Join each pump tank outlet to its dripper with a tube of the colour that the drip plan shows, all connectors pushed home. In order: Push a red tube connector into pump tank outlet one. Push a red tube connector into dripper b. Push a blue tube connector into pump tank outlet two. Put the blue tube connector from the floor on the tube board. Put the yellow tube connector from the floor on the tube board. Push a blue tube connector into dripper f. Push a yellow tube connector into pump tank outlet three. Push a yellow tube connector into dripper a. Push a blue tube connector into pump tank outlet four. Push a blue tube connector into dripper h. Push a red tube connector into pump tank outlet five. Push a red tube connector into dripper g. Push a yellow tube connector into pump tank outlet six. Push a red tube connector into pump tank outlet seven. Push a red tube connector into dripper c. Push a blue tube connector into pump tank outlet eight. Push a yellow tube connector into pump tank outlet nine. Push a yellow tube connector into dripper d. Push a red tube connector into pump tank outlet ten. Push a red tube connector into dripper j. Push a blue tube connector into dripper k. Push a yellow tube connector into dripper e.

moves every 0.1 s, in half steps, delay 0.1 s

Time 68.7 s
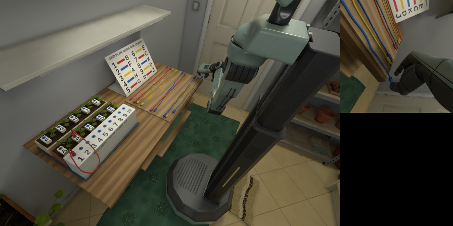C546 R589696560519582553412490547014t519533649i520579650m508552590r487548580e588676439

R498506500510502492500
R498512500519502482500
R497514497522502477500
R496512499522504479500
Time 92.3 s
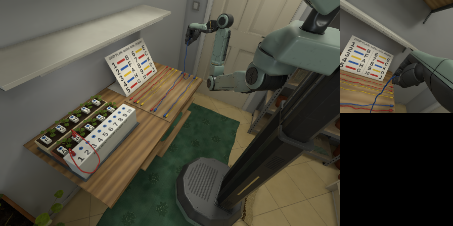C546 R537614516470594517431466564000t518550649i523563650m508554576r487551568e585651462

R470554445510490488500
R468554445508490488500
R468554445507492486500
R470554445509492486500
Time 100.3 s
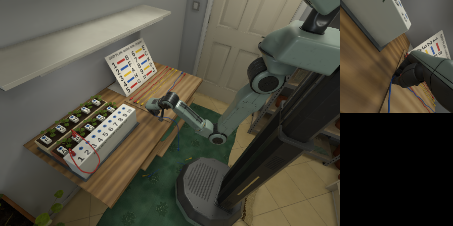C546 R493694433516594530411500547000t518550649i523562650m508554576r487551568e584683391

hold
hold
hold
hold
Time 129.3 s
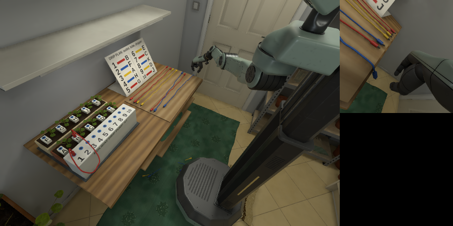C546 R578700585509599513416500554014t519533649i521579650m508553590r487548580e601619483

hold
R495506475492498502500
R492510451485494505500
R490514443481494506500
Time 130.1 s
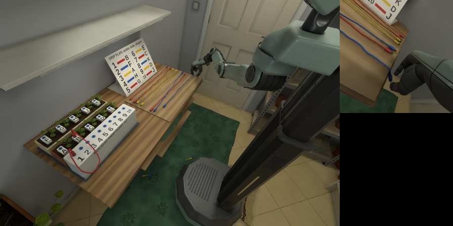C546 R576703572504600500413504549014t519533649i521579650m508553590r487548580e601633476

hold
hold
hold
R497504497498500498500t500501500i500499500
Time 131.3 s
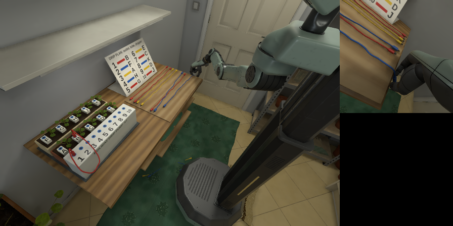C546 R574705570505600496414507551012t519534649i521578650m508553590r487548580e600634476

hold
Rt500505500i501494500
Rt500504500i501494500
Rt500504500i501494500
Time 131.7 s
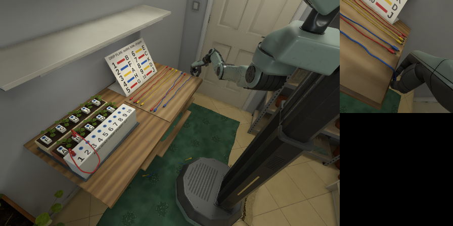C546 R574705570506600496414507551003t519540649i521571651m508553590r487548580e600634476

Rt500502499i500497499
Rt501506498i501494497m500500497r500500498
Rt501508497i501493497m500499496r500500496
hold
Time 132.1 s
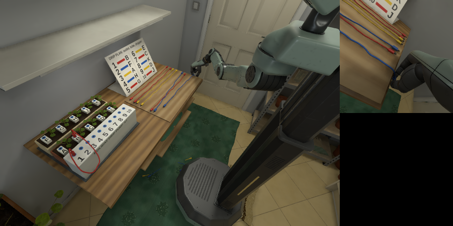C546 R574705570506600496414507551002t519540649i522569650m508553588r487548579e600634476

Rt501508498i501493498m500500496r500500496
Rm500500496r500500497
Rm500500496r500500497
R500496500t501509497i501491497m500500496r500501497
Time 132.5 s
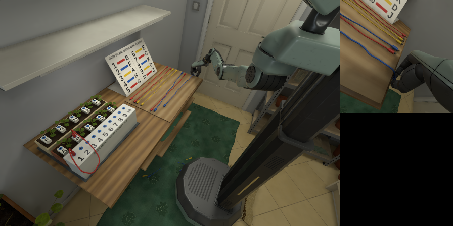C546 R574705570506600496414507551001t519541648i522569650m508552583r487548574e600634476

R500480502t502513496i502487496m500500496r500501497
R500462502500502500500t502514496i502486495m500500496r500501497
R497442497498504502500r500501497
R494430489495504505500m500501498
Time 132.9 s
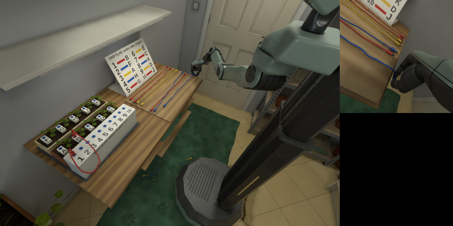C546 R574699570505600496414507551000t519541648i522569650m508553578r487549570e600635475

R488416480493504508500
R484408471490506508500i502487496m500501498r500502499
R480406465490508508500
R478404464490508510500
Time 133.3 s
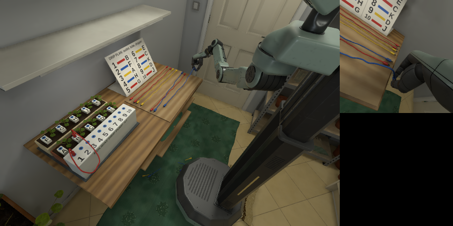C546 R571680565499600491417504555001t519541648i522569650m508554576r487551568e600639473

R478406462488506511500
R476406462488506509500
R473408461490506508500
R470410457490506508500
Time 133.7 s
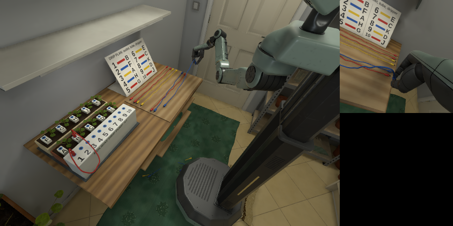C546 R566659556492599485419502559001t519541648i522569650m508554575r487552568e599638473

R468410456490508510500
R468412456490508510500
R469416451493506514500
R467418450496508519500
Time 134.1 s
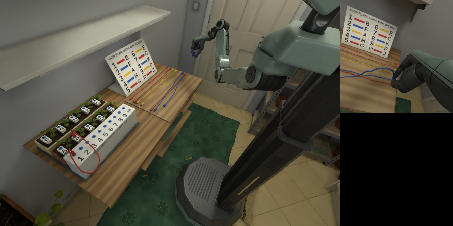C546 R559639546484597480423500564001t519541648i522569650m508554575r487552568e597637473

R466418448497508523500
R466418446497508525500
R466418448495508526500
R464420448493504526500
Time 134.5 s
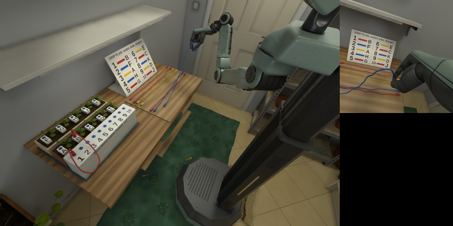C546 R551621534466592481429488569001t519541648i522569650m508554575r487552568e597639472

R462418449493502524500
R464420448490502521500
R464420448490502519500
R465420450489500517500
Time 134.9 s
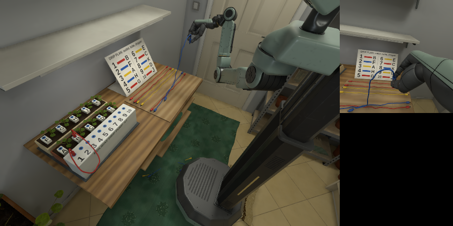C546 R542603523451584478433480572001t519541648i522569650m508554575r487552568e595636474

R465420450489500517500
R468426454489500515500
R479454470492500510500
hold
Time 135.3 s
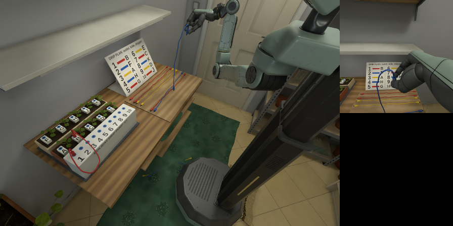C546 R535586512442577472436478574001t519541648i522569650m508554575r487552568e592631477

hold
hold
hold
Rt503514496
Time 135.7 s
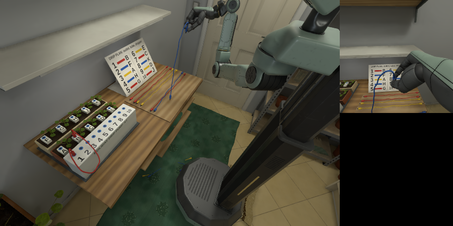C546 R534586512442576472436479574001t519541648i522569650m508554575r487552568e593631477

hold
hold
hold
hold
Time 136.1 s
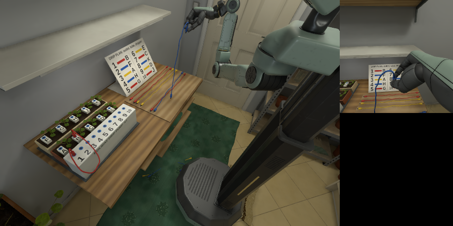C546 R534586512441576472436478574001t519541648i522569650m508554575r487552568e593631477

hold
hold
hold
hold
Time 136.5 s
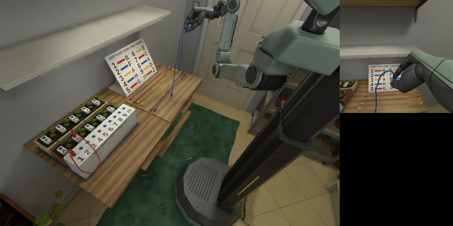C546 R534586512441576472436478574001t519541648i522569650m508554575r487552568e593631477

hold
hold
hold
hold
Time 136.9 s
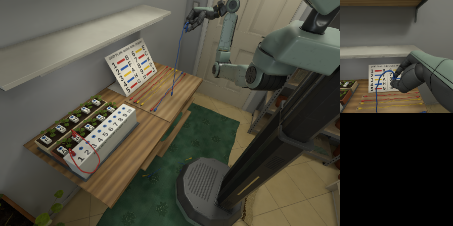C546 R534586512442576472436478574001t519541648i522569650m508554575r487552568e593631477

hold
hold
hold
hold
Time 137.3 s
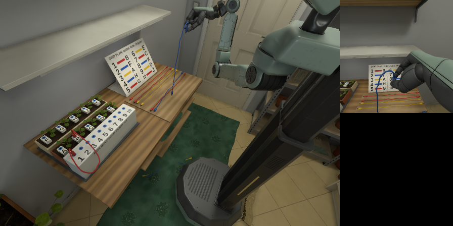C546 R534586512442576472436478574001t519541648i522569650m508554575r487552568e593631477

R477500458499498504500
R454500418499498506500
R446500401499498506500
R446500401498496509500
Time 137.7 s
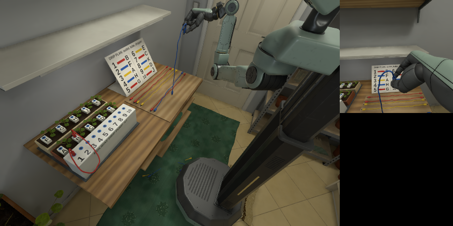C546 R528586500439574471436477573001t519541648i522569650m508554575r487552568e587637473

R449500405496494509500t504514496
R450502408493492508500
R447502407493492508500
R447500405493492508500
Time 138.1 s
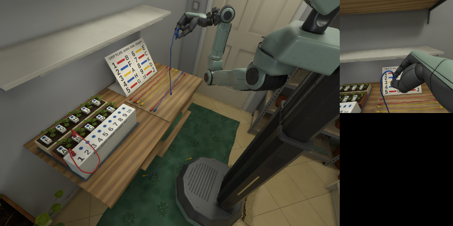C546 R516586479436569466435475572001t520541648i522569650m508554575r487552568e576642466

R450500402493490508500
R453500404493490508500
R455500405491490508500
R457502403491488506500
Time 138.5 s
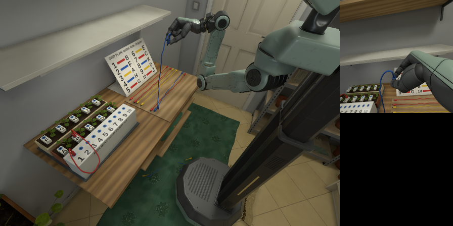C546 R505586457435564459432474569001t520541648i522569650m508554575r487552568e565647458

R460502400491486506500
R464502399489484504500
R469500400488480501500
R471500402487476499500
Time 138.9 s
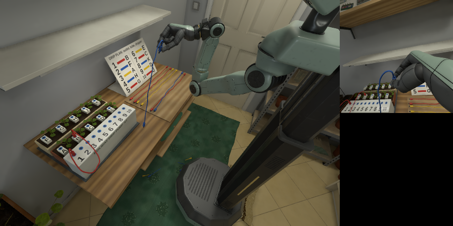C546 R496586434438558448426477563001t520541648i522569650m508554575r487552568e553649449

R474500399485474497500
R478500398485472495500
R482502397485472495500
R484502397484474493500
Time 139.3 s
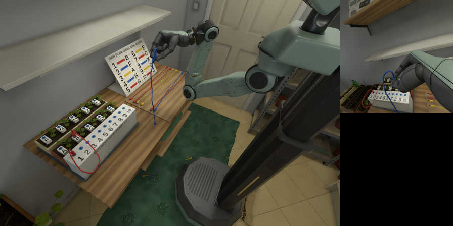C546 R491586411451553430414485549001t520541648i522569650m508554575r487552568e543650439

R490500396484474493500
R494500395486474493500
R498502394488474492500
R502502395488476492500
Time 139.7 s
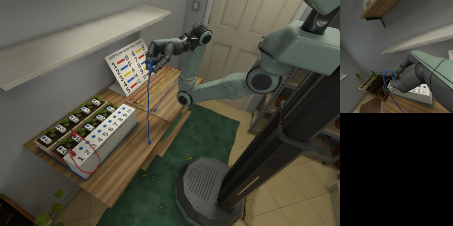C546 R490586387470547417405495532001t520541648i522569650m508554575r487552568e535651426

R504500395488478492500
R504500395491480494500
R502502393492482493500
R502506395492484493500
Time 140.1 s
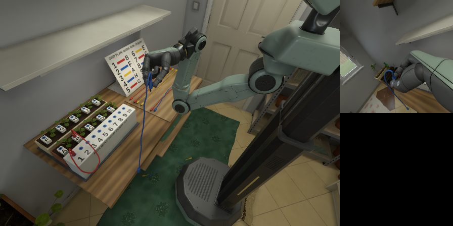C546 R491586363486541410401502516001t520541648i522569650m508554575r487552568e529652409

R505530407496488491500
R504554423500492490500
R503568454502496489500
R501578484506500489500
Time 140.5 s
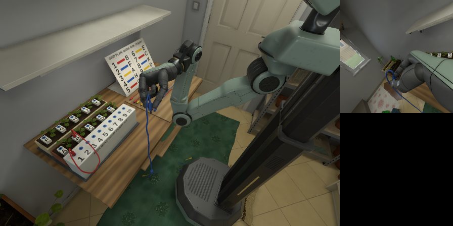C546 R492594343497540408401510507001t520541648i522569650m508554575r487552568e534660394

R500590500510504488500
R498598500512506487500
R495598497519508494500
R491590498527508500500
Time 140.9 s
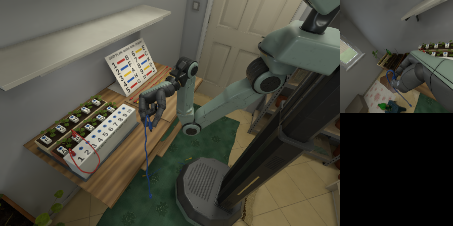C546 R492615342499547412402518511001t520541648i522569650m508554575r487552568e549671390

R485574497526516498500
R479560496519528494500
R476546495518534496500
R478530494520534500500
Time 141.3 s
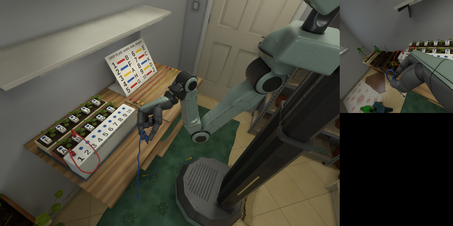C546 R487632342488561422406517528001t520541648i522569650m508554575r487552568e557675382

R485516495521534502500t501514496
R489508494519534504500
R491504494520532506500
R491504494520532506500
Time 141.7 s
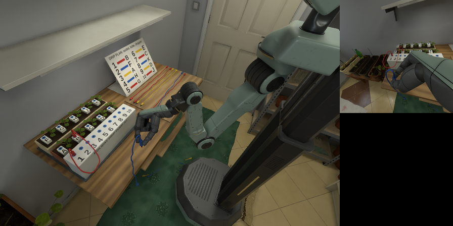C546 R483637342469572438416510553001t520541648i522569650m508554575r487552568e560675373

R484506493521532502500
R470510492520530500500
R439518491515522495500
R412524490510514490500
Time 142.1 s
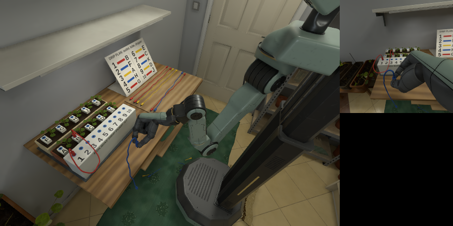C546 R478639341457580458430500571001t520541649i522569650m508554575r487552568e558673364

R396526493
R392524494502502500500
R397524497
R402526500
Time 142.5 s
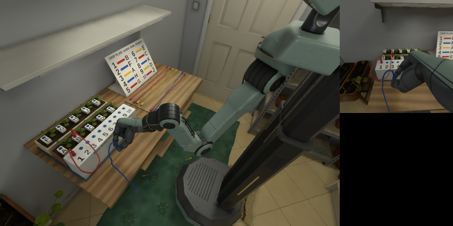C546 R455646340459583463433500574001t519541649i522569650m508554575r487552568e549667364

R414532510
R430536519
R459522517
R487504507
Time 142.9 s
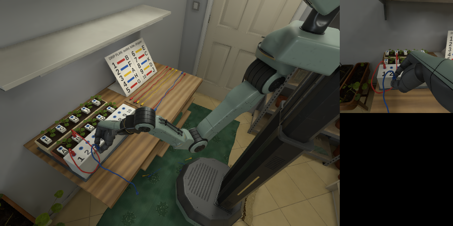C546 R438653342459584463433500574001t519541648i522569650m508554575r487552568e544665366

hold
hold
hold
hold
